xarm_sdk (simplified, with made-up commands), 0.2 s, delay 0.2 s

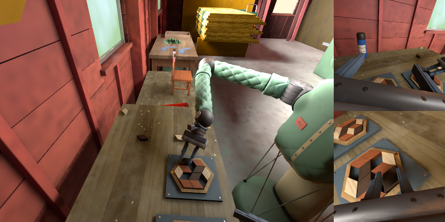R 741 93 52, 44 65 -62, 82 -57 0, 34. L 699 444 239, 85 -51 -11, -52 -84 -12, 110. Base. Camera 857 552 657, -4 -81 -59, -100 3 3
right.set_servo_cartesian([741.2, 93.1, 51.9, -179.7, -52.0, 55.3])
right.set_gripper_position(259)
left.set_servo_cartesian([698.7, 443.9, 238.8, -131.7, -80.5, -79.6])
left.set_gripper_position(850)
base.move(0.0, 0.0, 0.0)

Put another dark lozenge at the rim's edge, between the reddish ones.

right.set_servo_cartesian([742.4, 92.8, 42.3, -179.7, -52.0, 55.3])
right.set_gripper_position(228)
left.set_servo_cartesian([698.6, 444.1, 238.9, -131.3, -80.5, -80.0])
